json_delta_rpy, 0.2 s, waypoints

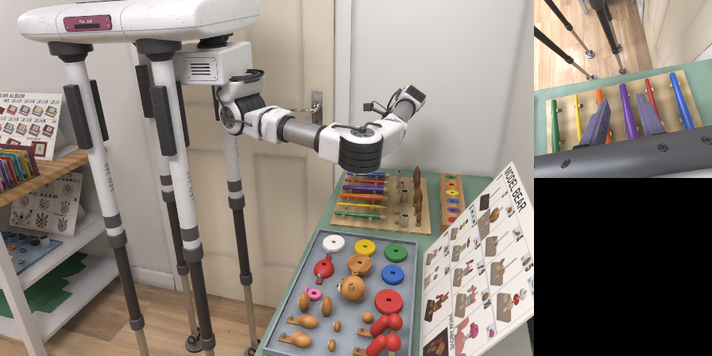R 539 216 133, -57 -1 -82, -3 100 1, 37. Base. Camera 685 -1002 615, -33 85 -41, 94 33 -6

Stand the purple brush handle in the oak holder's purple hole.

{"arm": {"position": {"x": 16.9, "y": -2.8, "z": -44.9}, "rotation": {"roll": -0.2, "pitch": 7.2, "yaw": 0.0}}, "base": {"forward": 0.1, "left": 0.0, "turn_left": 0.0}}
